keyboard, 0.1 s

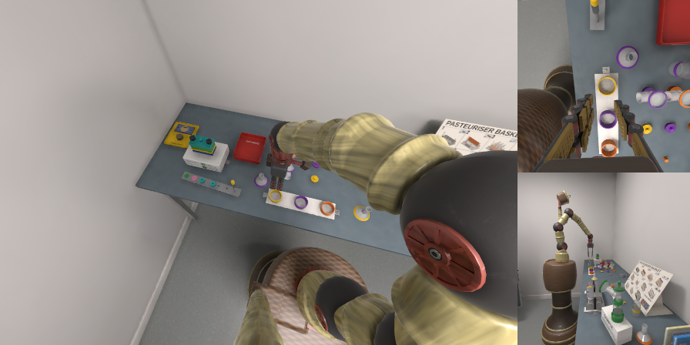R 76 686 326, 2 100 0, 24 0 97, 36. Base. Camera 892, 0 88 47, 100 0 0

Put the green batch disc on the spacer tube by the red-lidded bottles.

> a24 r1 w6
